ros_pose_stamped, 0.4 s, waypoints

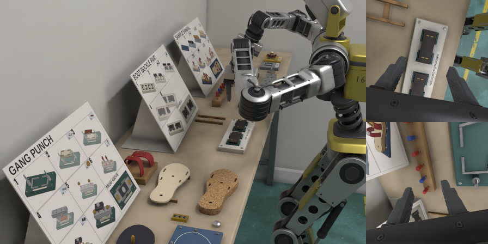R 407 -222 163, 39 0 -92, -92 -1 -39, 47. L 336 122 143, 1 -29 -96, -100 -1 0, 70. Base. Camera 77 1832 766, 24 -89 -38, -96 -27 1
right_pose: {position: {x: 0.4070, y: -0.2225, z: 0.1629}, orientation: {x: -0.695, y: 0.691, z: -0.141, w: 0.140}}
right_gripper: {position: 0.0468}
left_pose: {position: {x: 0.3363, y: 0.1224, z: 0.1426}, orientation: {x: 0.702, y: -0.697, z: 0.106, w: 0.103}}
left_gripper: {position: 0.0696}
base: {forward: 0.0000, left: 0.0000, turn_left: 0.000}

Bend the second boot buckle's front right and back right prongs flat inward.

right_pose: {position: {x: 0.4068, y: -0.2225, z: 0.1627}, orientation: {x: -0.695, y: 0.691, z: -0.141, w: 0.140}}
left_pose: {position: {x: 0.3362, y: 0.1489, z: 0.1682}, orientation: {x: 0.694, y: -0.690, z: 0.148, w: 0.145}}
base: {forward: -0.0002, left: 0.0000, turn_left: 0.000}
